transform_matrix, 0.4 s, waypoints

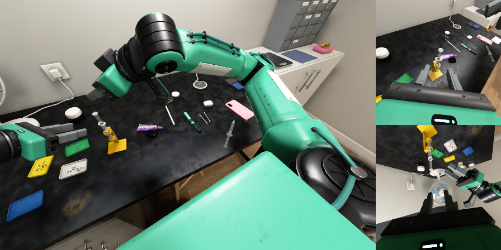R 486 2 306, 54 66 -53, -79 61 -5, 28. L 510 109 196, 50 -67 -56, -80 -60 0, 45. Base. Camera 122 -40 506, 57 -34 -75, -51 -86 0
right matrix: -0.285 -0.794 0.536 0.486 -0.448 0.605 0.658 0.002 -0.848 -0.053 -0.528 0.306; gripper: 0.028
left matrix: 0.329 -0.803 0.496 0.510 -0.449 -0.595 -0.666 0.109 0.831 -0.004 -0.557 0.196; gripper: 0.045
base: 0.000 0.000 0.000

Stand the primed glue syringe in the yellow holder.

right matrix: -0.289 -0.796 0.532 0.487 -0.451 0.603 0.658 0.002 -0.844 -0.049 -0.533 0.306
left matrix: 0.329 -0.804 0.495 0.508 -0.448 -0.595 -0.667 0.111 0.831 -0.002 -0.556 0.201
